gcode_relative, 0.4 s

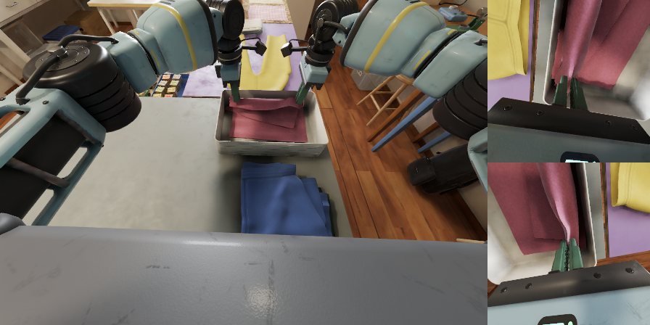R 667 -166 71, 0 8 -100, 100 0 0, 4. L 669 44 71, 1 -9 -100, -100 0 -1, 7. Base. Camera 203 2 428, 51 2 -86, 4 -100 0

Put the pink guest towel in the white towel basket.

T1 G91 G1 X0.0 Y0.0 Z0.0 A0.0 B0.0 C0.0 S22.5
T2 G91 G1 X0.0 Y-0.4 Z-0.4 A0.0 B0.0 C0.0 S22.3
